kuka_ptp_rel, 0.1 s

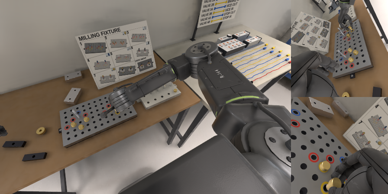R joints 83 33 -109 116 35 -71 94, 477 -53 62, -1 0 -100, 100 10 -1, 12, tips 13 27 104, 20 52 105, 5 52 105, -9 35 47, -18 35 43. L joints 104 87 -103 110 118 -64 -48, 429 338 209, 0 0 -100, -42 91 0, 81, tips 13 10 103, 18 -89 104, 3 -90 105, -11 -90 102, -24 -88 86. Torso joints 768. Base. Camera 121 -31 581, 55 -28 -79, -45 -89 0

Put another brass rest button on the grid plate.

R: PTP_REL {A1 -0.01, A2 -0.07, A3 0.02, A4 -0.06, A5 0.03, A6 -0.03, A7 -0.01}
R: GRIP(0.4)
L: PTP_REL {A1 -0.02, A2 0.00, A3 -0.01, A4 -0.08, A5 0.05, A6 -0.01, A7 -0.11}
